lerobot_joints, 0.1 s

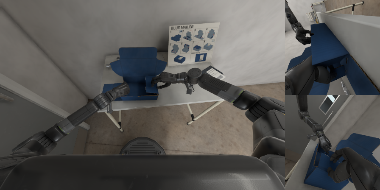R joints 57 49 -73 91 138 -41 -81, 465 -92 96, 9 53 -84, 13 83 54, 24, tips 18 35 120, 24 75 125, 6 75 125, -10 40 66, -21 39 59. L joints 20 41 -46 110 10 -25 -43, 507 129 49, 91 10 -41, -9 100 3, 0, tips 15 -40 124, 17 -52 125, 7 -45 62, -10 -43 56, -22 -41 51. Torso joints 292. Base. Head 0 55. Camera 80 -1 589, 54 0 -84, 0 -100 0
{"right_j1.pos": 57.2, "right_j2.pos": 49.5, "right_j3.pos": -73.0, "right_j4.pos": 90.7, "right_j5.pos": 137.5, "right_j6.pos": -40.9, "right_j7.pos": -81.4, "right_grip.pos": 25, "right_thumb_x.pos": 17.9, "right_thumb_y.pos": 35.2, "right_thumb_z.pos": 120.3, "right_index_x.pos": 23.5, "right_index_y.pos": 74.6, "right_index_z.pos": 125.2, "right_middle_x.pos": 6.2, "right_middle_y.pos": 74.7, "right_middle_z.pos": 124.9, "right_ring_x.pos": -9.7, "right_ring_y.pos": 40.0, "right_ring_z.pos": 65.5, "right_little_x.pos": -21.4, "right_little_y.pos": 39.0, "right_little_z.pos": 58.9, "left_j1.pos": 20.2, "left_j2.pos": 41.2, "left_j3.pos": -45.9, "left_j4.pos": 110.2, "left_j5.pos": 9.9, "left_j6.pos": -25.3, "left_j7.pos": -42.7, "left_grip.pos": 0, "left_thumb_x.pos": 15.0, "left_thumb_y.pos": -39.7, "left_thumb_z.pos": 123.8, "left_index_x.pos": 16.6, "left_index_y.pos": -51.8, "left_index_z.pos": 124.9, "left_middle_x.pos": 6.5, "left_middle_y.pos": -44.9, "left_middle_z.pos": 62.4, "left_ring_x.pos": -10.0, "left_ring_y.pos": -43.0, "left_ring_z.pos": 56.0, "left_little_x.pos": -21.7, "left_little_y.pos": -41.5, "left_little_z.pos": 51.1, "t1.pos": 291.6, "forward.pos": 0.0, "left.pos": 0.0, "turn_left.pos": 0.0, "pan.pos": 0.0, "tilt.pos": 55.0}

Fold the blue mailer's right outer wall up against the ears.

{"right_j1.pos": 56.4, "right_j2.pos": 49.1, "right_j3.pos": -73.2, "right_j4.pos": 90.0, "right_j5.pos": 137.2, "right_j6.pos": -40.5, "right_j7.pos": -82.2, "right_grip.pos": 62, "right_thumb_x.pos": 11.9, "right_thumb_y.pos": -0.8, "right_thumb_z.pos": 124.3, "right_index_x.pos": 23.5, "right_index_y.pos": 75.3, "right_index_z.pos": 125.3, "right_middle_x.pos": 6.1, "right_middle_y.pos": 75.4, "right_middle_z.pos": 125.0, "right_ring_x.pos": -9.7, "right_ring_y.pos": 40.1, "right_ring_z.pos": 65.7, "right_little_x.pos": -21.2, "right_little_y.pos": 39.1, "right_little_z.pos": 59.2, "left_j1.pos": 19.8, "left_j2.pos": 40.9, "left_j3.pos": -46.0, "left_j4.pos": 109.5, "left_j5.pos": 9.5, "left_j6.pos": -24.8, "left_j7.pos": -42.9, "left_grip.pos": 0, "left_thumb_x.pos": 20.9, "left_thumb_y.pos": -60.6, "left_thumb_z.pos": 114.8, "left_index_x.pos": 20.5, "left_index_y.pos": -32.1, "left_index_z.pos": 115.9, "left_middle_x.pos": 6.5, "left_middle_y.pos": -44.8, "left_middle_z.pos": 62.2, "left_ring_x.pos": -10.2, "left_ring_y.pos": -43.3, "left_ring_z.pos": 55.8, "left_little_x.pos": -21.0, "left_little_y.pos": -40.7, "left_little_z.pos": 51.9, "t1.pos": 290.8, "forward.pos": 0.0, "left.pos": 0.0, "turn_left.pos": 0.0, "pan.pos": -0.1, "tilt.pos": 55.0}
